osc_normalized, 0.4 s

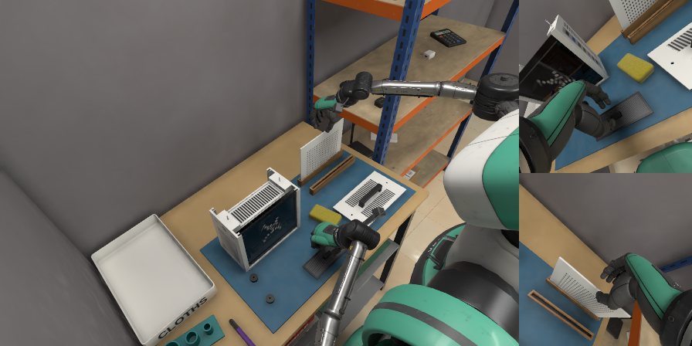R 611 -320 222, 6 1 -100, 99 12 6, 27, tips 15 26 124, 21 68 126, 4 68 126, -12 69 121, -27 71 109. L 357 -38 70, 0 0 -100, -100 4 0, 29, tips 15 -25 124, 24 -69 125, 6 -69 126, -10 -40 66, -21 -39 60. Base. Camera 67 414 957, 54 -43 -72, -69 -71 -10

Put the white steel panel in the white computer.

[-0.002, -0.001, -0.023, 0.000, 0.000, 0.000, 0.43, 0.000, 0.000, 0.000, 0.000, 0.000, 0.000, 0.000, 0.000, 0.000, 0.000, 0.000, 0.000, 0.000, 0.000, 0.000, 0.000, 0.000, 0.000, 0.000, 0.000, 0.000, 0.39, 0.000, 0.000, 0.000, 0.000, 0.000, 0.000, 0.000, 0.000, 0.000, 0.000, 0.000, 0.000, 0.000, 0.000, 0.000, 0.000, 0.000, 0.000]
